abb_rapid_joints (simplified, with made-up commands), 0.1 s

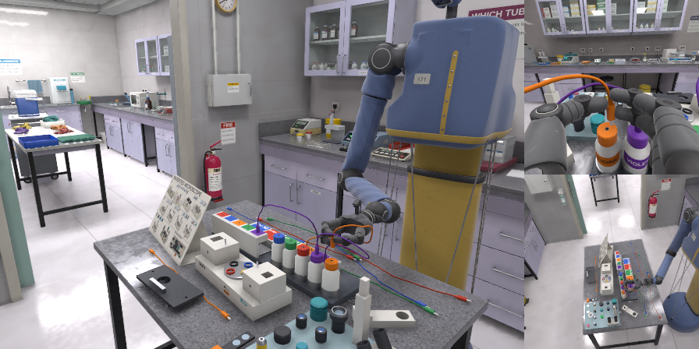R joints 5 13 -47 102 51 -16 98, 789 -49 203, 100 -7 -6, -7 -99 -8, 5, tips 0 -17 158, 15 6 161, -15 15 161. Torso joints 917. Base. Camera 1671 473 690, -71 -65 -27, -67 74 -1
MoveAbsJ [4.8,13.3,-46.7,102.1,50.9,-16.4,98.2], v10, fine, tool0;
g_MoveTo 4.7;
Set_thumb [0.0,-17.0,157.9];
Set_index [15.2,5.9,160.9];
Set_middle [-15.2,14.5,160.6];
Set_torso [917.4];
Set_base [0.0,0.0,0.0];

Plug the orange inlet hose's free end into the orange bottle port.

MoveAbsJ [4.7,10.6,-46.1,99.6,54.1,-14.7,96.8], v150, fine, tool0;
g_MoveTo 0.0;
Set_thumb [0.0,-10.4,154.7];
Set_index [15.2,-0.6,156.8];
Set_middle [-15.2,8.1,157.3];
